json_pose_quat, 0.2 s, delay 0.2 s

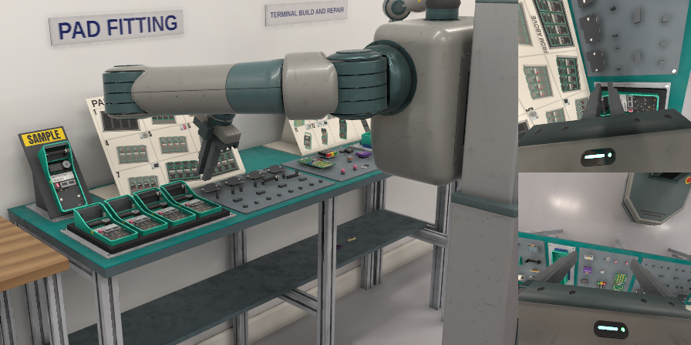R 437 -414 214, 0 0 -100, 0 100 0, 128. L 635 127 76, 41 -1 -91, -91 2 -41, 16. Base. Camera -617 1140 572, 69 -66 -30, -70 -72 -1
{"right": {"position": [0.437, -0.414, 0.214], "rotation": [0.001, 0.000, -1.000, 0.000], "gripper": 0.128}, "left": {"position": [0.635, 0.127, 0.076], "rotation": [0.148, -0.684, 0.699, -0.150], "gripper": 0.016}, "base": [0.000, 0.000, 0.000]}

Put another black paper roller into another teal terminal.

{"right": {"position": [0.438, -0.415, 0.214], "rotation": [0.000, 0.000, -1.000, -0.001]}, "left": {"position": [0.625, 0.017, 0.069], "rotation": [0.077, -0.696, 0.710, -0.079]}, "base": [0.000, 0.000, -0.001]}
